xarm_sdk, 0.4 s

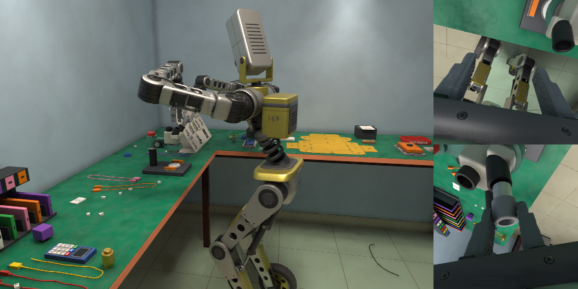R 391 -4 262, 11 59 -80, -69 -53 -49, 27. L 352 141 293, -1 0 -100, 27 -96 0, 70. Base. Camera -431 1294 540, 44 -86 -26, -89 -45 -1
right.set_servo_cartesian([391.4, -4.5, 261.7, -148.3, 20.3, -40.1])
right.set_gripper_position(210)
left.set_servo_cartesian([351.5, 141.2, 293.1, -179.9, 0.3, 15.5])
left.set_gripper_position(539)
base.move(0.0, 0.0, 0.0)

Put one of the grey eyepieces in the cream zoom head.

right.set_servo_cartesian([394.7, -3.9, 259.6, -148.2, 20.3, -40.1])
right.set_gripper_position(133)
left.set_servo_cartesian([351.6, 141.2, 293.1, -180.0, 0.3, 15.5])
base.move(0.1, 0.0, 0.0)
